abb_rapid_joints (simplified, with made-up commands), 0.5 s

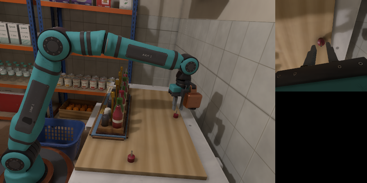R joints -9 16 83 0 80 84, 813 121 73, 0 0 -100, 96 26 0, 28. Camera 603 -657 472, 0 92 -39, 99 4 9
MoveAbsJ [-9.1,16.4,83.2,0.1,80.3,83.7], v10, fine, tool0;
g_MoveTo 28.5;

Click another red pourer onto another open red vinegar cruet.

MoveAbsJ [-9.1,16.6,85.2,0.1,78.1,83.8], v50, fine, tool0;
